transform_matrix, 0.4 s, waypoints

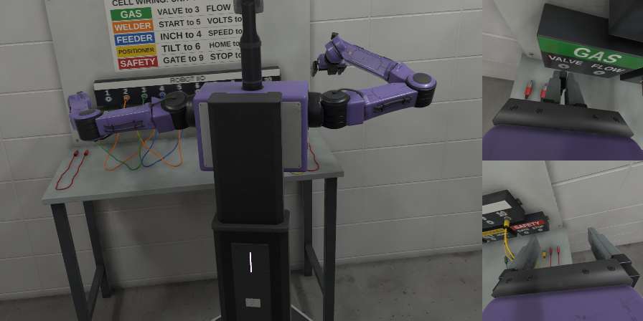R 555 -224 1109, 79 18 -59, 23 -97 0, 94. L 456 743 912, 67 17 -72, 25 -97 0, 15. Base. Camera -1446 -211 1628, 90 16 -41, 15 -99 -6
right matrix: 0.573 0.225 0.788 0.555 0.130 -0.974 0.184 -0.224 0.809 -0.003 -0.588 1.109; gripper: 0.094
left matrix: 0.697 0.247 0.674 0.456 0.178 -0.969 0.172 0.743 0.695 0.000 -0.719 0.912; gripper: 0.015
base: 0.000 0.000 0.000

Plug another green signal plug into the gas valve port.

right matrix: 0.575 0.231 0.785 0.556 0.135 -0.973 0.187 -0.224 0.807 -0.002 -0.590 1.108
left matrix: 0.701 0.251 0.668 0.471 0.180 -0.968 0.174 0.748 0.690 -0.002 -0.724 0.912; gripper: 0.000
